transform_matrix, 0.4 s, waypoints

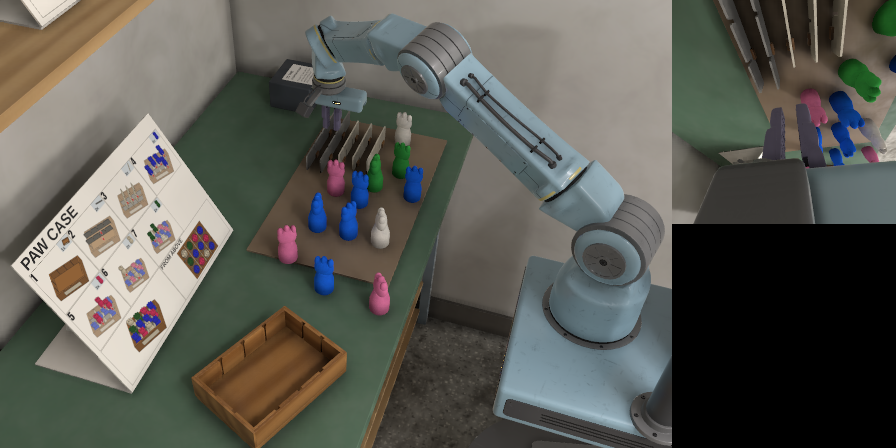R 654 -295 940, 0 0 -100, -100 0 0, 13. Base. Camera 203 939 1866, 24 -69 -68, -94 -34 1
matrix: -0.004 -1.000 0.001 0.654 -1.000 0.004 0.000 -0.295 0.000 -0.001 -1.000 0.940; gripper: 0.013
base: 0.000 0.000 0.000

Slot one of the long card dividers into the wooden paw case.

matrix: -0.004 -1.000 0.002 0.654 -1.000 0.004 -0.001 -0.295 0.001 -0.002 -1.000 0.941
base: 0.000 -0.056 -0.002
